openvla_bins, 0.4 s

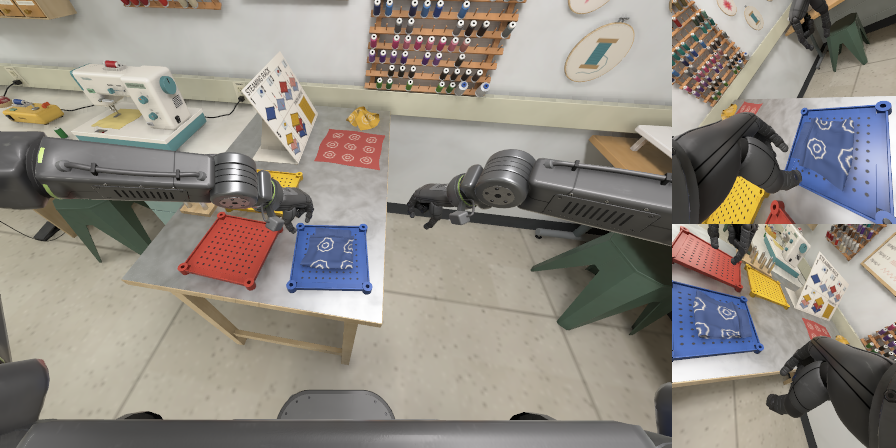R 194 -10 546, 0 64 77, -60 -61 51, 17, tips 12 18 104, 12 60 105, 6 36 62, -8 34 55, -18 33 50. L -81 0 538, 0 64 77, -68 56 -47, 17, tips 13 -18 104, 12 -60 106, 6 -36 63, -9 -34 55, -18 -33 50. Base. Head 0 50. Camera 565, 0 -64 -77

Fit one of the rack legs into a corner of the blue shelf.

128 128 128 128 128 128 54 128 128 128 128 128 128 128 128 128 128 128 128 128 128 128 128 128 128 128 128 128 55 128 128 128 128 128 128 128 128 128 128 128 128 128 128 128 145 209 87 128 128
